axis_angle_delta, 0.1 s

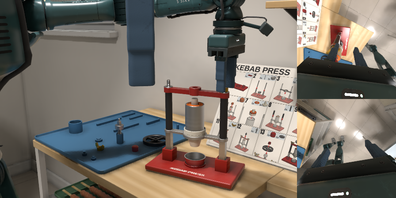R 378 -325 383, 0 0 -100, 0 -100 0, 110. L 584 128 263, -1 0 -100, -61 -79 0, 46. Base. Camera 376 -652 425, 3 97 -24, 100 -3 -2

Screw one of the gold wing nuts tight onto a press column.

right position: 0.0 0.0 0.0
left position: -2.3 1.1 0.1; rotation: 0.00 0.00 1.00 3.5; gripper: 4.6
base: 0.0 0.0 0.0
